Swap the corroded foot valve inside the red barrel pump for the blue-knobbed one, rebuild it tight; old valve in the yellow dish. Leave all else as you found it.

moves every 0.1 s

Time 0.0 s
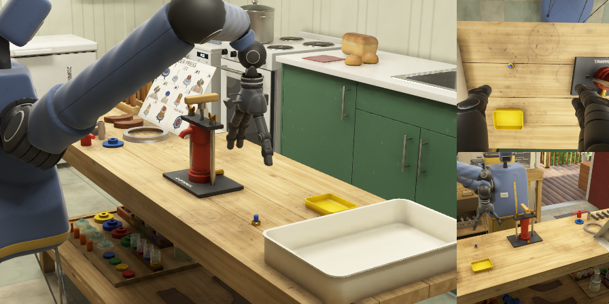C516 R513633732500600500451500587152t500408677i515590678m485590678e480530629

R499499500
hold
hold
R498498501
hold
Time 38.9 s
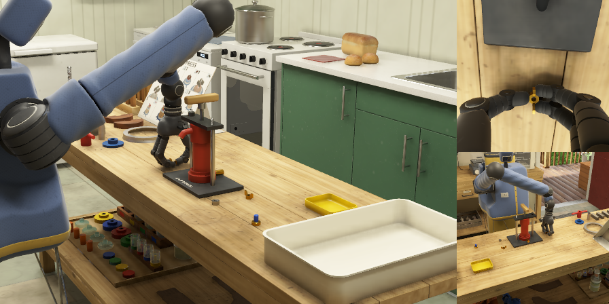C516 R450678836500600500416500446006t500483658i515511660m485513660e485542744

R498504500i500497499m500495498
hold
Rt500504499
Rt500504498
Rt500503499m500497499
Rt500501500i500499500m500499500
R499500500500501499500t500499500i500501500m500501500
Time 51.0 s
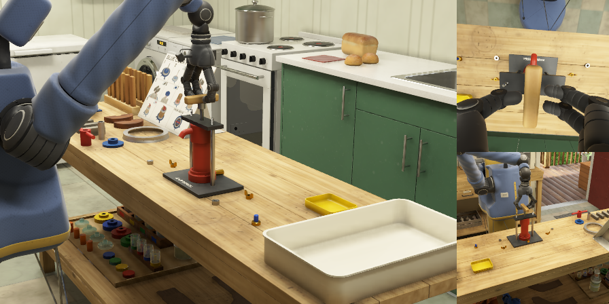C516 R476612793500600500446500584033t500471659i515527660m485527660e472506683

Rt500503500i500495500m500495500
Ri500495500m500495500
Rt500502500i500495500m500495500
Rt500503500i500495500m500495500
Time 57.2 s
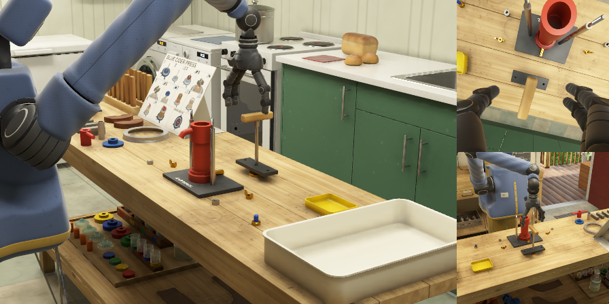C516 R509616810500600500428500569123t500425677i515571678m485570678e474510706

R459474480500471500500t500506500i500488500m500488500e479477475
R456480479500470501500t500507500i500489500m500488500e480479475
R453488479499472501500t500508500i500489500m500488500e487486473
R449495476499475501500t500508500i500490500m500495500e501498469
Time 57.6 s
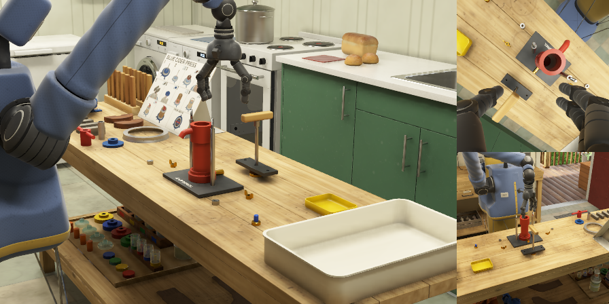C516 R490609800501600500405501532102t500433677i515558678m485556678e465501693

R453506478499483501500t500509500i500495500m500495500
R463519482500492501500t500509500i500496500
R474526489t500509500
R485527495t500504500i500493500m500494500
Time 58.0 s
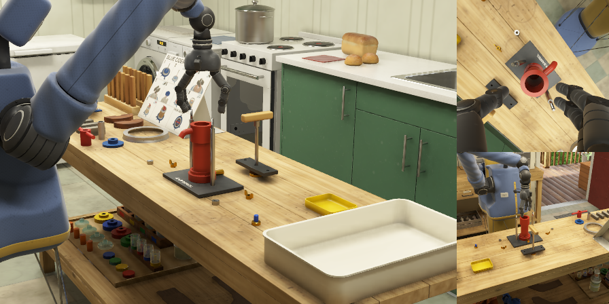C516 R477618793501600500402501521087t500444677i515553678m485553678e469504684

R494519498t500500499i500499500m500499500
Rt500498500m500499500
Rt500502500m500502500
hold
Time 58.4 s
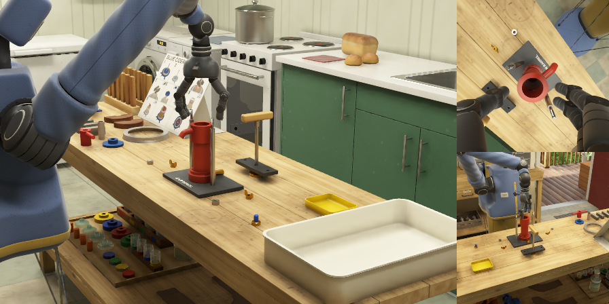C516 R476621793500600500402500521086t500444677i515552678m485552678e472506684

hold
R498509501499501500500
R498519500499503500500e508508505
R498528500e512512505
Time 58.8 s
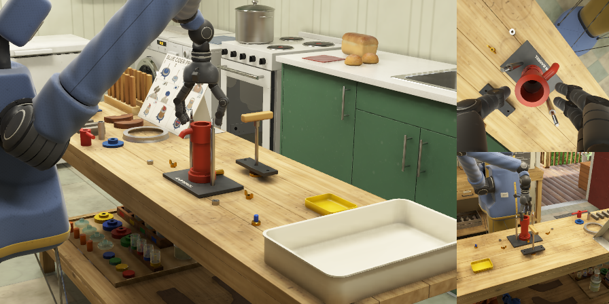C516 R476627793500600499403500524084t500445677i515552678m485552678e474508686

R498533499e517516506
R499537500e519518508
R499536500e518518508
R498530500e514515506
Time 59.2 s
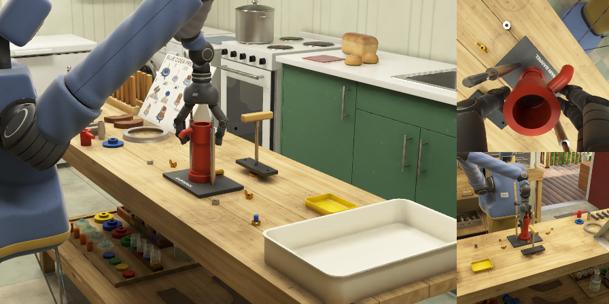C516 R476643793500600499403500524084t500445677i515552678m485552678e480514690

R498521500
R498510500
hold
hold
Rt500504500i500496500m500496500
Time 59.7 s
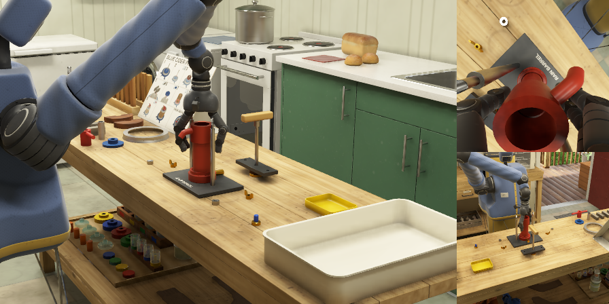C516 R476647792500600499403500524084t500446677i515552678m485552678e483517691

Rt500505500i500495500m500495500
hold
Rt500505500i500495500m500495500
Rt500505500i500495500m500495500
Rt500505500i500495500m500495500
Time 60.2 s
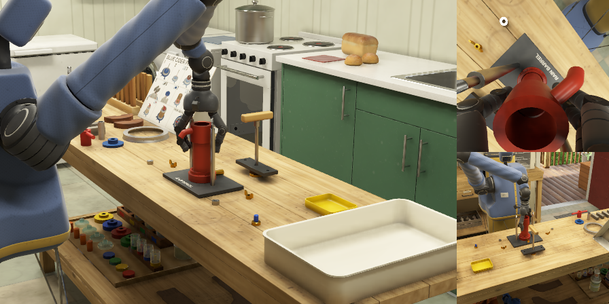C516 R476647793500600500403500524071t500452677i515546678m485546678e483517691

Rt500505500i500495500m500495500
Rt500505500i500495500m500495500
Rt500505500i500495500m500495500
Rt500505500i500495500m500495500
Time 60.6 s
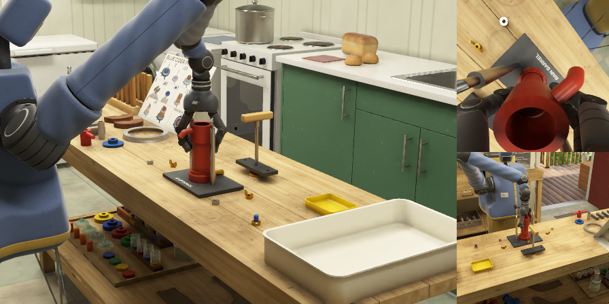C516 R476647792500600500403500524059t500458677i515539678m485540678e483517691

Rt500500499i500495500m500495500
Rt500499500i500494500m500495500
Ri500494500m500495500
Ri500494500m500495500
Ri500494500m500495500
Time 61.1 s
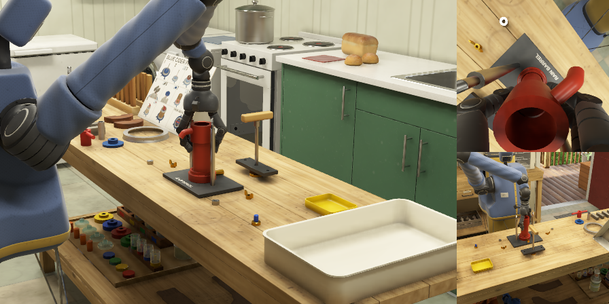C516 R476647793500600500403500524054t500457677i515532679m485533679e483517691

Rt500504499i500497499m500498499
Rt500514497i500491497m500491497
Rt500526493i500483494m500482494
R499497501t500533489i500475491m500475492
R499490501t500531490i500476492
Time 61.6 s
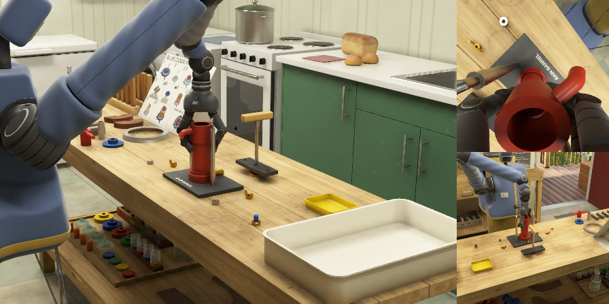C516 R476647793499600499403499524048t500461676i515531678m485532678e483517691

R499482501t500532490i500475492m500474492
R498473501t500531490i500474492
R498465500
R499461500e487485491
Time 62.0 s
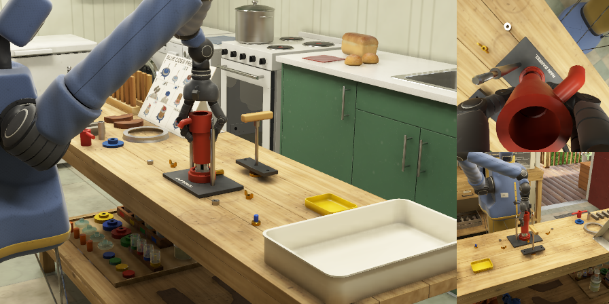C516 R476637792500600500403500524048t500461676i515531678m485532678e480514688

R499459501e485484492
R500452501e481482491
R502445500500500500500e478480489
R505440499e475478489
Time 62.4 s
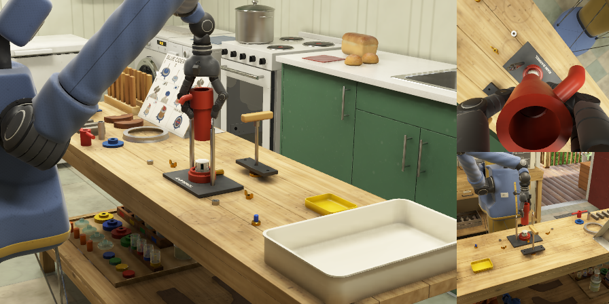C516 R477617792500600500403500524048t500461676i515531678m485532678e472506683

R507440497e474479491
R512445496e476482494
R518453494e480484496
R524466492e486489498
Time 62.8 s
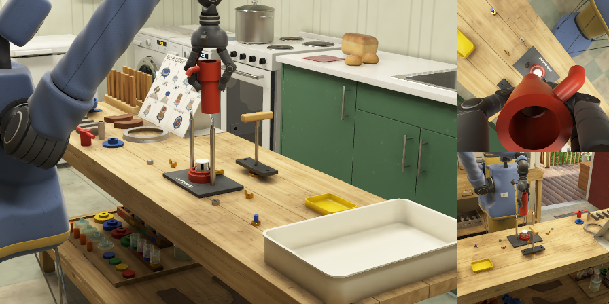C516 R483597790499600500403499524048t500461676i515531678m485532678e462498680

R528479490e493495498
R533496488e502502498
R536510487e511508497
R537524487e518514497
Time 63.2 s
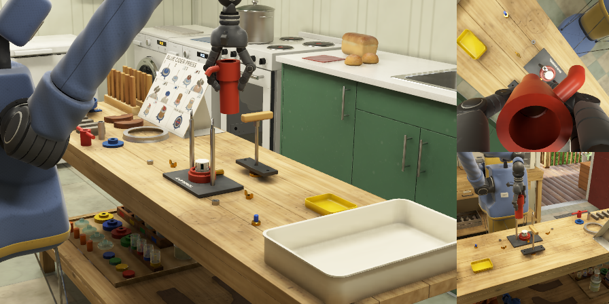C516 R499599785499600500403499524048t500461676i515530678m485532678e463498678

R535532487e529524495
R532538487e537531493
R531540488e533530494
R528541489e527525497
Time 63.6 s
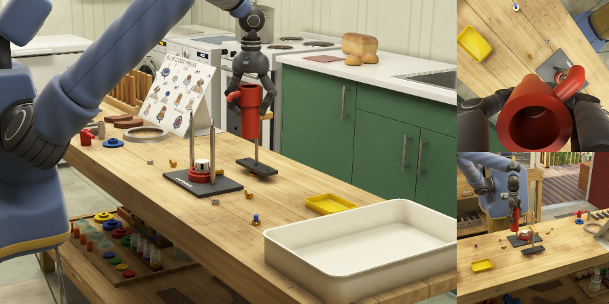C516 R514618779499600500403499524048t500461676i515530678m485532678e476510676

R525542491e526526498
R523543492e533536495
R522545491e532539495
R520546492e526533498
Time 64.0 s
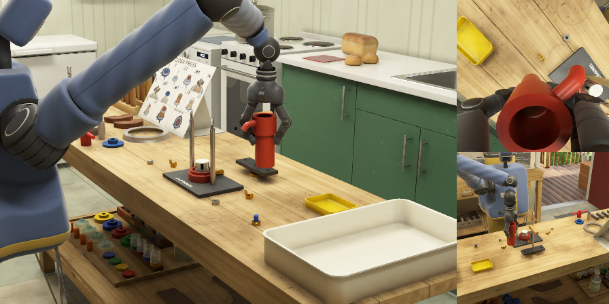C516 R525639775499600500403499524048t500461676i515530678m485532678e489524674

R515544494e525535498
R509536497e525536496
R504527498e518528498
R500515500e510515500
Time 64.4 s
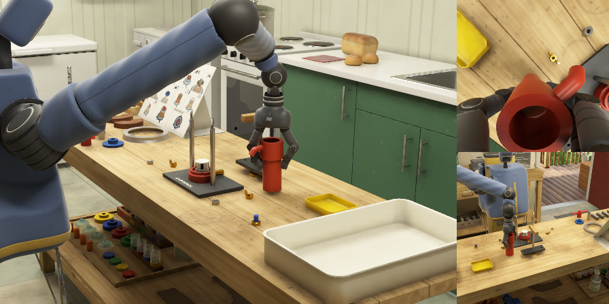C516 R530656774500600500403500524048t500461676i515530678m485532678e498537673

R498507500e505508501
R498500501e502504501
Re502503501
hold
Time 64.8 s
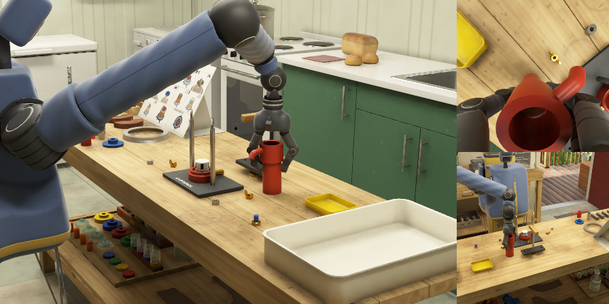C516 R529657774500600500403500524048t500461676i515530678m485532678e499539673

hold
R499495500
hold
hold
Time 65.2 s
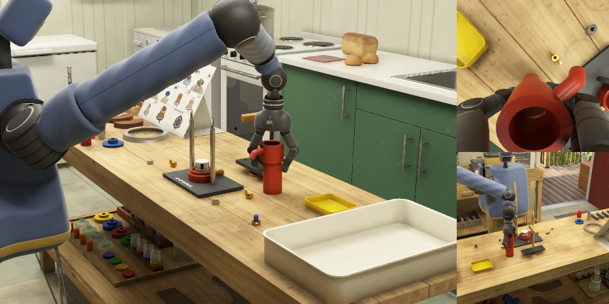C516 R530657774500600500403500524048t500461676i515530678m485532678e499539673

hold
hold
R499495500
Ri500474490
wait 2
R498500501t500523494i500480493m500480494
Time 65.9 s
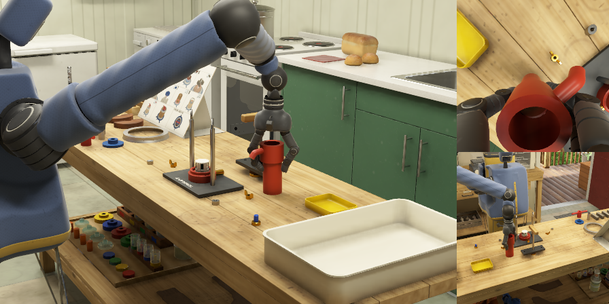C516 R530657774500600500403500524048t500461676i515530678m485532678e499539673

R497502500t500508498i500493498m500493498
Rt500499500i500501500m500501500
Rt500499500i500503500m500503500
Rt500498500i500504500m500504500
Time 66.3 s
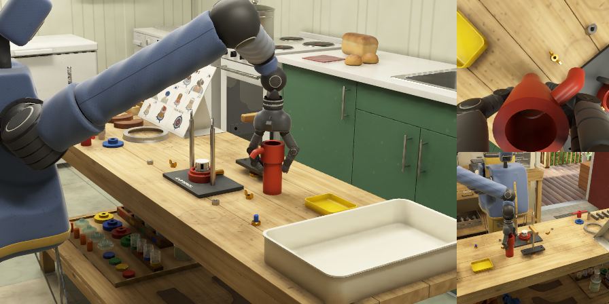C516 R530657774500600500403500524052t500458676i515531678m485533678e499539673

Rt500498500i500505500m500505500
Rt500488500i500516500m500514500
R499497501t500482500i500519500m500517500
R499486501t500488500
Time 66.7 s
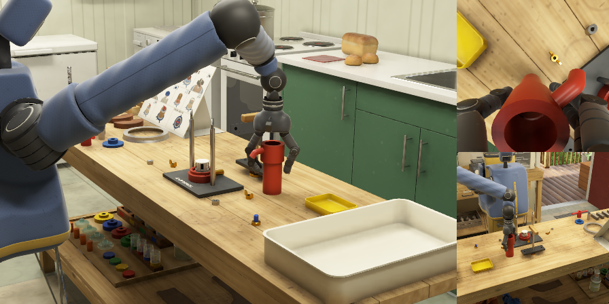C516 R529658774500600500403500524074t500448676i515544678m485545678e499539673

R499473500t500498500
R498457500e488481498
R497445501e483475499
R493441503e482474502
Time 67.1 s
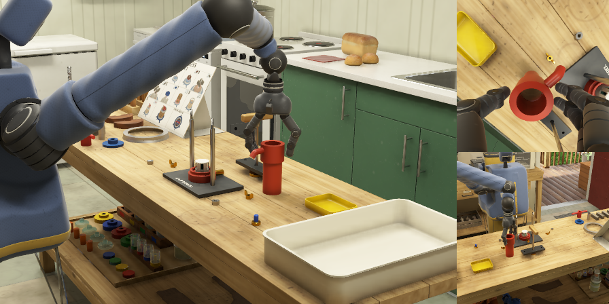C516 R529641774500600500403500524085t500445676i515552678m485552678e494531672

R486445506499499500500e482475504
R474450511e482476506
R462455515500499500500e479474507
R452462518500498500500e472467510
